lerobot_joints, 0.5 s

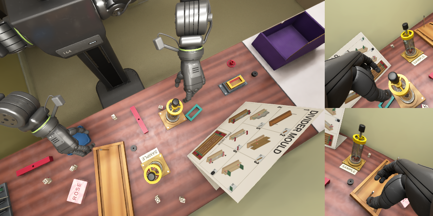R joints 119 41 -108 110 -101 58 -98, 544 -75 199, 1 30 -95, 100 -1 0, 39, tips 13 13 105, 20 63 106, 5 66 105, -8 34 56, -18 32 50. L joints -27 129 36 98 115 -50 34, 550 269 267, -2 -21 -98, -100 4 1, 28, tips 13 -11 105, 13 -67 105, 5 -37 62, -8 -33 56, -18 -32 51. Torso joints 665. Base. Camera 687 144 696, -26 11 -96, 43 90 -2
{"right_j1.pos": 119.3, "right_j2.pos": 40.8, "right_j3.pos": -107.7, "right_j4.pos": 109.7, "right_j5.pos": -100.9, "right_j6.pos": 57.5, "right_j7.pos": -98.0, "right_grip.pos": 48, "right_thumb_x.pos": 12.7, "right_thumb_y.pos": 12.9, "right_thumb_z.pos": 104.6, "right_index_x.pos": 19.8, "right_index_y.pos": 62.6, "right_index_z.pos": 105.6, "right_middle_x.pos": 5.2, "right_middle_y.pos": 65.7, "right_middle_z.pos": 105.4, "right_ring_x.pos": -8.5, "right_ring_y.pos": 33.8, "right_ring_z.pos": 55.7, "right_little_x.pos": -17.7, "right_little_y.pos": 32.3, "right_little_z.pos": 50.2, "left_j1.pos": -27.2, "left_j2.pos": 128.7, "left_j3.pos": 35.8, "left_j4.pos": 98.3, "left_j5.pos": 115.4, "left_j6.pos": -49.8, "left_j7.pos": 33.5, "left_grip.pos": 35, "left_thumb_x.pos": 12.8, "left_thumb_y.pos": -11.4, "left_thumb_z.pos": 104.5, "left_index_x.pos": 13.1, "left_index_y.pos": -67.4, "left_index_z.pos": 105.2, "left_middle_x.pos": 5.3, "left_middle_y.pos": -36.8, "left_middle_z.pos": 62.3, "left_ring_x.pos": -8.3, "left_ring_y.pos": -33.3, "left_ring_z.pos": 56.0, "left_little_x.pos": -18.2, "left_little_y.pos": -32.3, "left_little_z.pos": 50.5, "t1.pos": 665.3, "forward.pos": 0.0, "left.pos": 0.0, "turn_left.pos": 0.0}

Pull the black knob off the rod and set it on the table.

{"right_j1.pos": 109.5, "right_j2.pos": 28.1, "right_j3.pos": -101.2, "right_j4.pos": 104.6, "right_j5.pos": -113.5, "right_j6.pos": 46.3, "right_j7.pos": -73.0, "right_grip.pos": 24, "right_thumb_x.pos": 12.7, "right_thumb_y.pos": 27.3, "right_thumb_z.pos": 103.6, "right_index_x.pos": 19.8, "right_index_y.pos": 52.9, "right_index_z.pos": 104.6, "right_middle_x.pos": 5.2, "right_middle_y.pos": 53.4, "right_middle_z.pos": 104.4, "right_ring_x.pos": -8.5, "right_ring_y.pos": 33.8, "right_ring_z.pos": 54.7, "right_little_x.pos": -17.7, "right_little_y.pos": 33.3, "right_little_z.pos": 49.2, "left_j1.pos": -30.9, "left_j2.pos": 130.0, "left_j3.pos": 37.3, "left_j4.pos": 96.8, "left_j5.pos": 116.8, "left_j6.pos": -46.6, "left_j7.pos": 33.3, "left_grip.pos": 29, "left_thumb_x.pos": 12.7, "left_thumb_y.pos": -13.7, "left_thumb_z.pos": 104.5, "left_index_x.pos": 13.3, "left_index_y.pos": -65.4, "left_index_z.pos": 105.0, "left_middle_x.pos": 5.3, "left_middle_y.pos": -36.8, "left_middle_z.pos": 62.9, "left_ring_x.pos": -8.3, "left_ring_y.pos": -34.3, "left_ring_z.pos": 55.9, "left_little_x.pos": -18.1, "left_little_y.pos": -33.3, "left_little_z.pos": 50.5, "t1.pos": 665.2, "forward.pos": 0.0, "left.pos": 0.0, "turn_left.pos": 0.0}
